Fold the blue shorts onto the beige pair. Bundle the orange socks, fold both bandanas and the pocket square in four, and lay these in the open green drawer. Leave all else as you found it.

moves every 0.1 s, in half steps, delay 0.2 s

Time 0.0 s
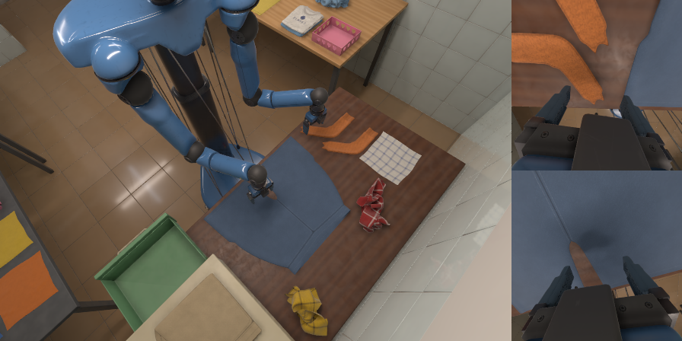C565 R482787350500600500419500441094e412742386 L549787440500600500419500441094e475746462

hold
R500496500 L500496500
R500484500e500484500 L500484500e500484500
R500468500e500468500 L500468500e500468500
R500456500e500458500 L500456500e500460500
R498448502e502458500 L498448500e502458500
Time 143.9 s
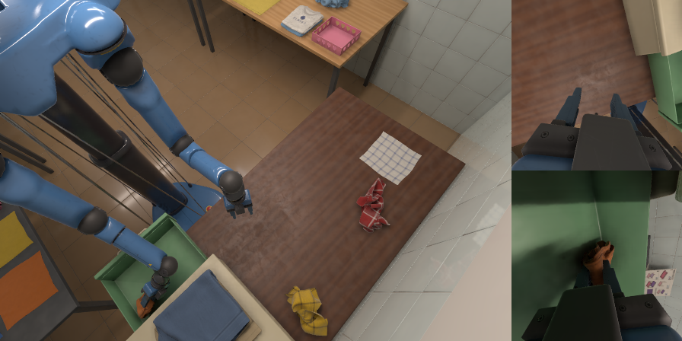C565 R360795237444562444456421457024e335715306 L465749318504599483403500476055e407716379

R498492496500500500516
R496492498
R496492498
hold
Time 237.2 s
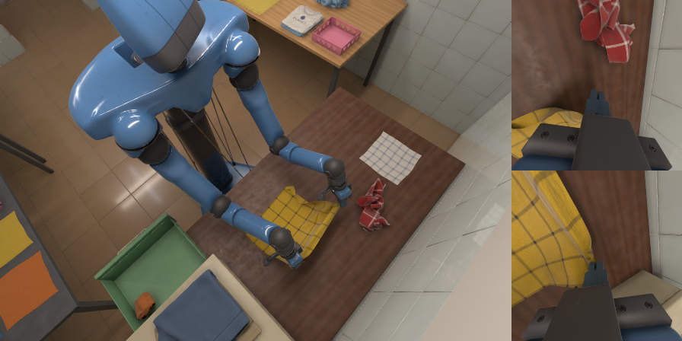C565 R515775273527592472555461426002e440757329 L568775333529590467538457418002e503763402

R474472524489494493500 L476470526494484498500
R473472522490494495500 L472472526494486500500
R473472522492494497500 L472474524490486501500
R472476524492494497500 L472476524488486499500
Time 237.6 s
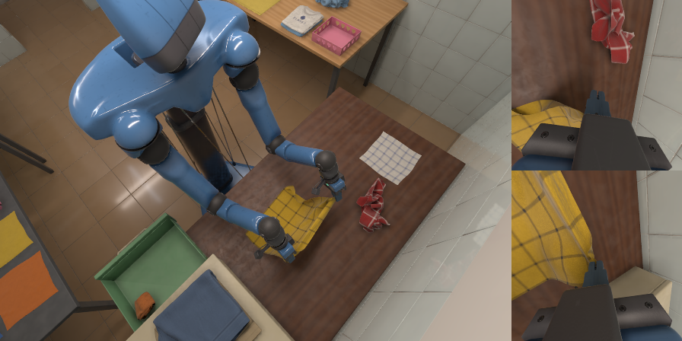C565 R510768278533588466556453432002e435762334 L563768339533588466546453424002e500765405

R470476524492496497500 L472476524488486499500
R470478524490496497500 L470478524488486501500
R472480524490494497500 L472480524488486501500
R475486520492494497500 L477484522490488499500
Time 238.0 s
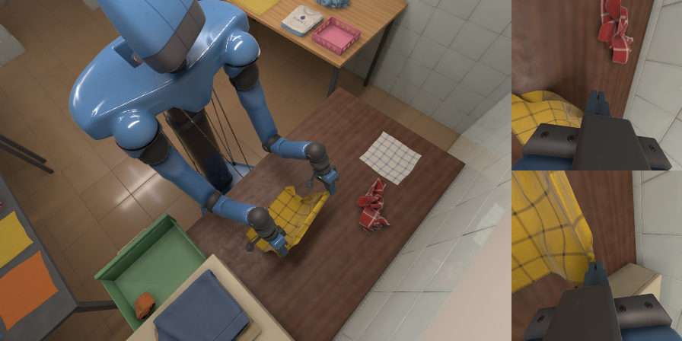C565 R503763284537585462557447437002e430765338 L556763344537584461553446435002e495768410

R483490515494496496500 L483490515492492499500
R491496509 L490496507496496500500
hold
hold
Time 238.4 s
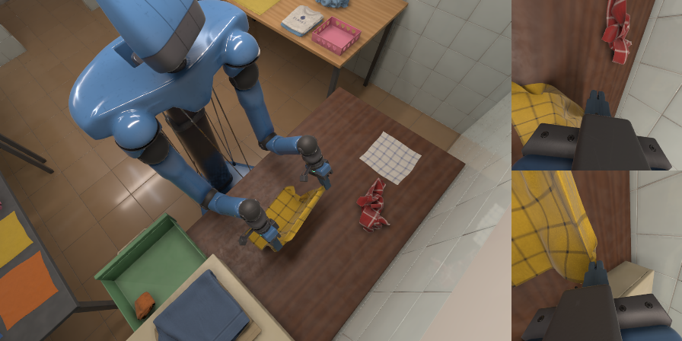C565 R499761287540582459557442442002e425767341 L552761348540582459557443441002e491770413

hold
hold
hold
hold
R500494500 L500494502
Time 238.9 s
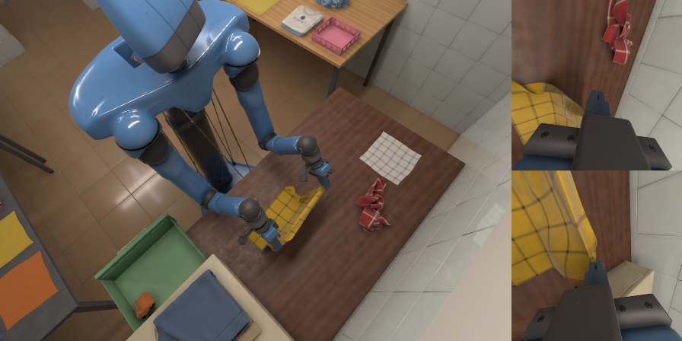C565 R499761287540582459557443442002e425767341 L552761347540582459557443441002e491770413

R500480500e502484498 L500482502e500484500
R500464500e502466498 L500466500e500466500
R500452500e504456498 L500452500e502456498
R500448500e506456496 L498446500e504456496
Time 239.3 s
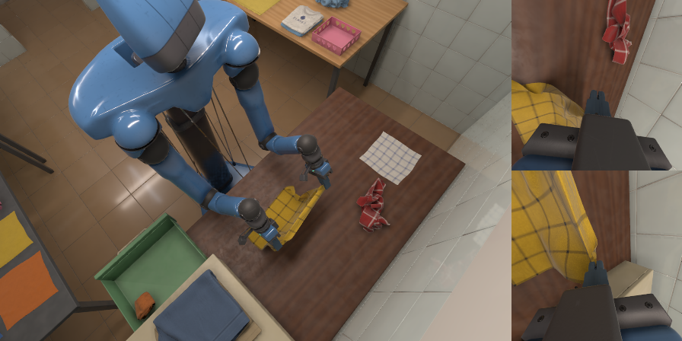C565 R500758287540582459557443442002e426764340 L552758348540582459557443441002e492766413

R500452500e504456498 L500450500e504458496
R500458500e500458498 L500458500e500460500
R500460500e498460500 L500460500e498460502
R498460500e498460500 L500460502e498460502
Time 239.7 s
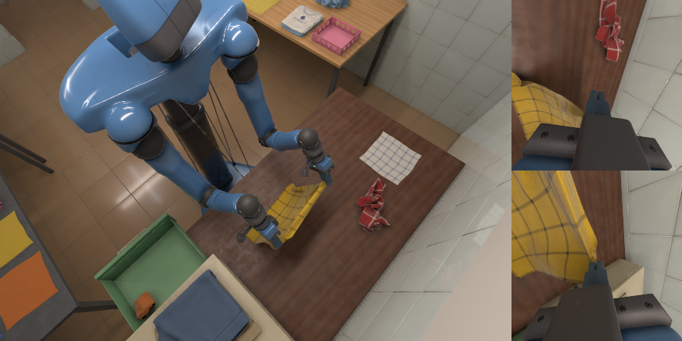C565 R500747287540582459557443442002e427754340 L552747348540582459557443441002e492757412

R498460500e498460500 L500460502e498460502
R500466500e494462502 L500468500e494462506
R500482500e492472505 L500482500e493474509
hold
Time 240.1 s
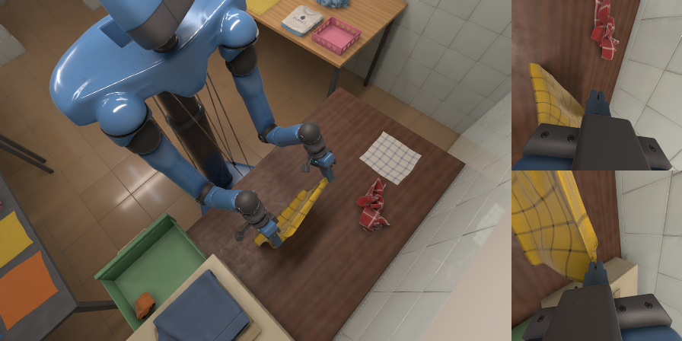C565 R499738287540582459557443442002e427745340 L552738348540582459557443441002e492748412

hold
hold
hold
hold
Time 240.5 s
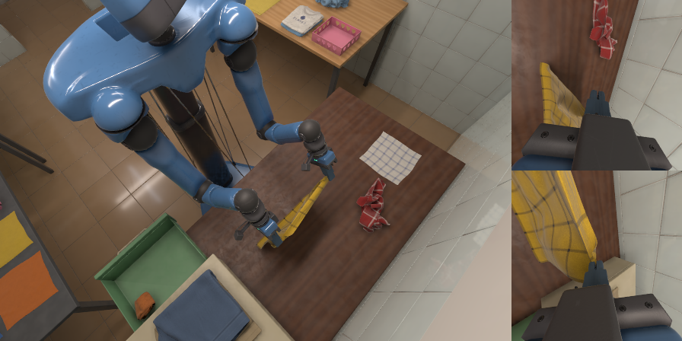C565 R499737287540582459557443442002e426744341 L552737348540582459557443441002e491746413

hold
hold
hold
hold
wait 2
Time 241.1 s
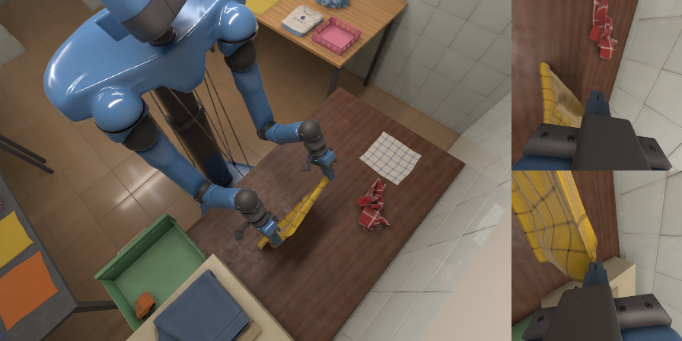C565 R500737287540582459557443442002e426744341 L552737348540582459557443441002e491746413

R506508494 L506508494
R511518485502502500500 L513520485502502500500
R518530475504502500500 L518530477504506498500
R526538468504502500500 L524538470506506498500
R528542466504504500500 L528542466506506498500
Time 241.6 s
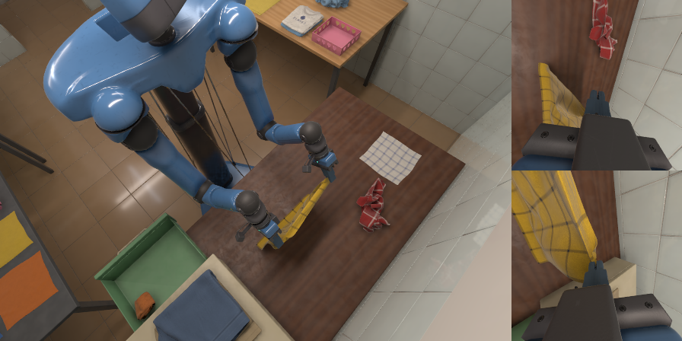C565 R501740285540582460557443440002e426744340 L554740345540582459556443440002e492746412

R528542468504504500500 L528542466506508500500
R526542470504504500500 L528542468506508500500
R526542470502504500500 L528542470504508498500
R526542468502504502500 L526542470504508498500
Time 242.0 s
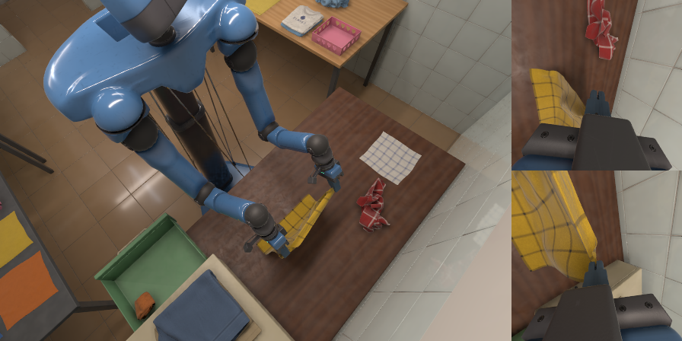C565 R507750278538584462556446437002e428742337 L560750338538584461552446434002e494745410

R526542468504504502500 L526542470506508498500
R526542470504504500500 L526542468508510497500
R526546470504504500500 L528544468508512497500
R526544470504504502500 L528542470508512497500
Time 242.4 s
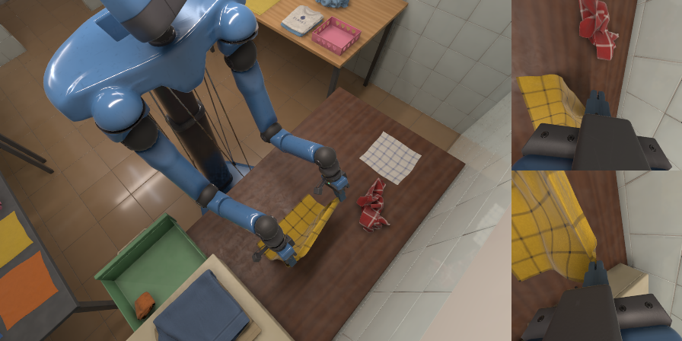C565 R513759271536586463554448434002e431740334 L566759331537585463547449429002e497743406

R526544472504504502500 L526542470508512497500
R526542472504504502500 L526544470508512499500
R524542472504504502500 L526542472506512500500
R518534477504502500500 L521534479506510498500
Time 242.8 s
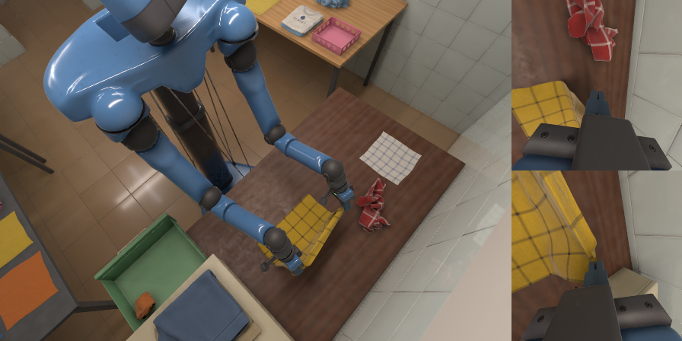C565 R519770264534587465553451430002e436736329 L572769324535587465540453421002e502740401

R513524485502502500500 L515524485504506498500
R506510494 L507510491
R500500500500500500500
hold
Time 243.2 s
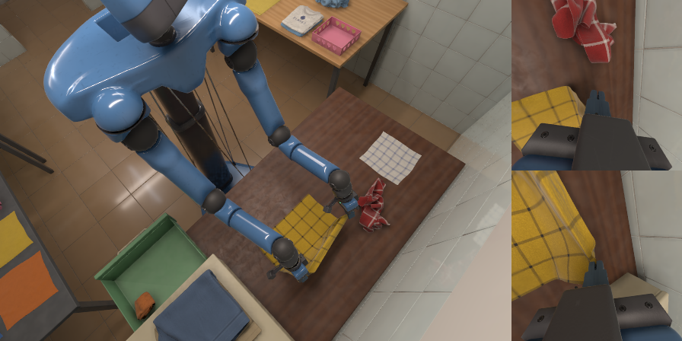C565 R523776259533588466552453428002e440733326 L577776319533588466534455417002e504737398

hold
R500500500
hold
hold
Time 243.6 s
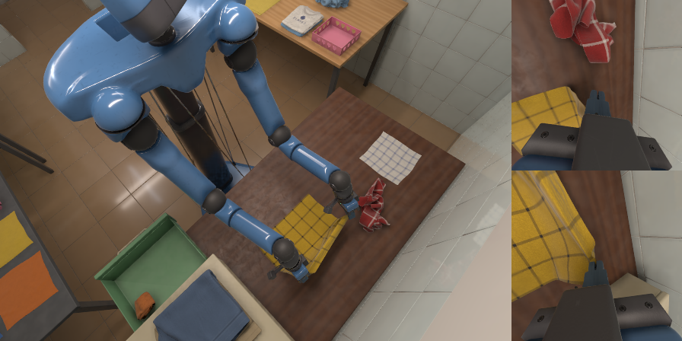C565 R523776260533588467552453428002e439733326 L577776320533588466534455418002e504737398

hold
hold
Re502510498 L500496500e502510498
R500498500e502518498 Le504518496
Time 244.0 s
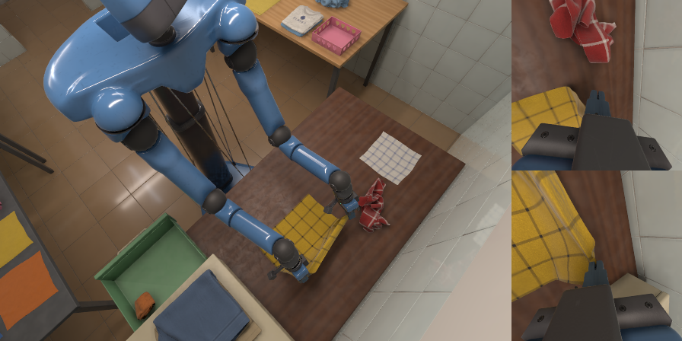C565 R523776260533588467552453428002e440733326 L577776320533588466535455418002e504737398

Re504524498 L500498500502502500500e504524496
Re504526496 Le504526496
Re506530496 Le506530494
Re506532496 Le506532494
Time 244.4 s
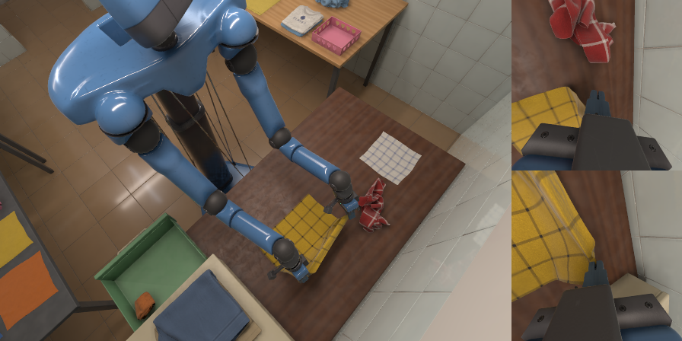C565 R523776260533588467552453428002e440738326 L577776320533588466534456417002e505742397

Re506532494 Le506534494
Re508532493 Le508534493
Re508532493 Le507532491
Re508530493 Le507530491
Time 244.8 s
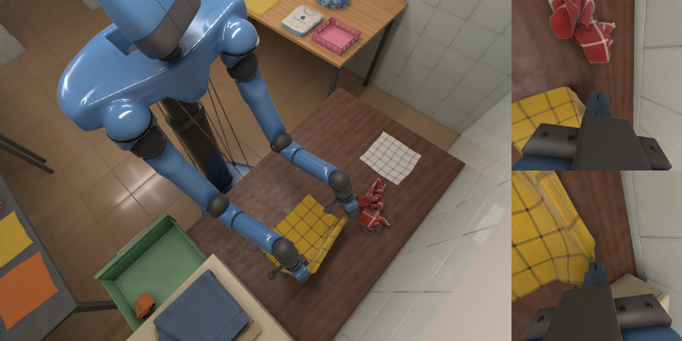C565 R523776260533588467552453428002e441745325 L577776320533588466534456417002e506749396

Re508528493 Le507528491
Re508524493 Le506526494
R498500500e506520496 L500500500e506520494
Re504514496 Le504516496
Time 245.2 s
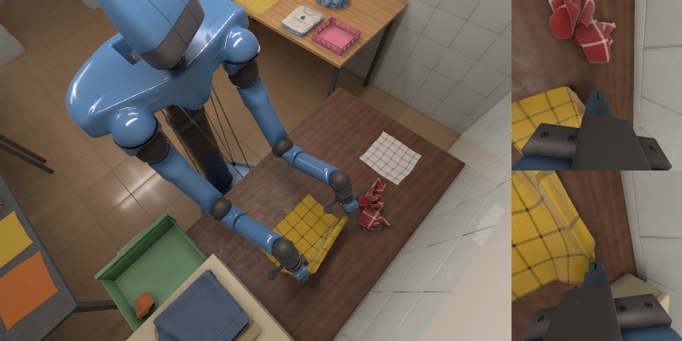C565 R523776260533588467552453428002e443751324 L577776320533588466534456417002e508756394

hold
hold
hold
hold
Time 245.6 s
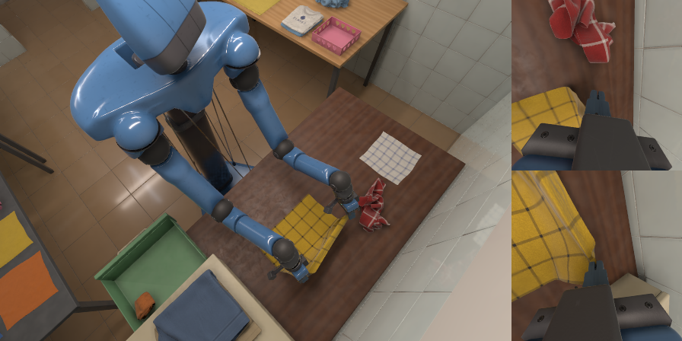C565 R523776260533588467552454428002e444753323 L577776319533588466534456417002e509757393

L500502502
R500508500e502512498 L500510502e500512500
R500522500e502526498 L500524500e500528500
R500536500e502538498 L500534500e500538500
R500538500e500538500 L500536500e500540500
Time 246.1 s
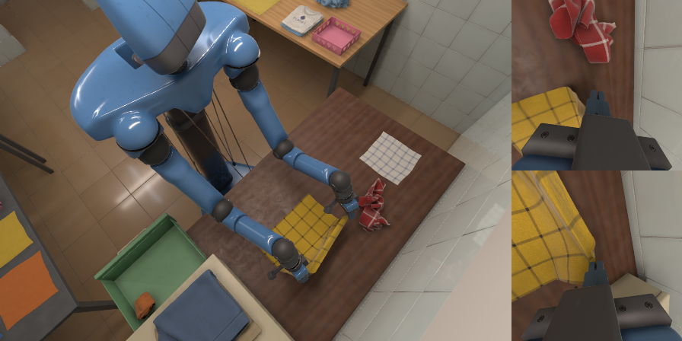C565 R523778260533588467552454428002e444756323 L577778320533588466534456417002e509760393

R500530500e500532500 L500530500e500532500
R500514500e500516500 L500514500e500516500
hold
hold
